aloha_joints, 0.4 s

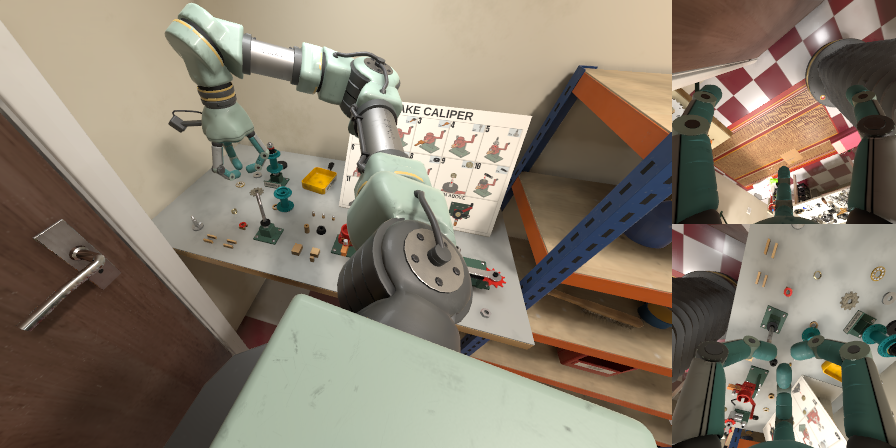R joints 113 71 -95 103 -127 132 -105, 420 -434 184, 0 0 -100, -2 -100 0, 18, tips 0 -17 132, 15 8 133, -15 9 132. L joints -10 119 30 123 -91 106 -81, 325 357 242, 0 0 -100, 0 -100 0, 142, tips 0 82 147, 71 -41 147, -71 -41 147. Torso joints 316. Base. Head -68 46. Camera 53 -75 503, 26 -65 -72, -93 -37 0
[-0.182, 2.081, 0.517, 2.153, -1.583, 1.849, -1.406, 1.00, 0.000, 0.082, 0.147, 0.071, -0.041, 0.147, -0.071, -0.041, 0.147, 1.969, 1.241, -1.655, 1.790, -2.224, 2.306, -1.825, 0.13, 0.000, -0.017, 0.132, 0.015, 0.008, 0.133, -0.015, 0.009, 0.132, 0.316, 0.000, 0.000, 0.000, -1.192, 0.800]

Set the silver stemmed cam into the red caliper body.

[-0.186, 2.082, 0.517, 2.150, -1.582, 1.847, -1.407, 1.00, 0.000, 0.082, 0.147, 0.071, -0.041, 0.147, -0.071, -0.041, 0.147, 1.900, 1.169, -1.632, 1.714, -2.212, 2.247, -1.726, 0.16, 0.000, -0.019, 0.132, 0.017, 0.009, 0.133, -0.017, 0.010, 0.132, 0.316, 0.000, 0.000, 0.000, -1.190, 0.800]
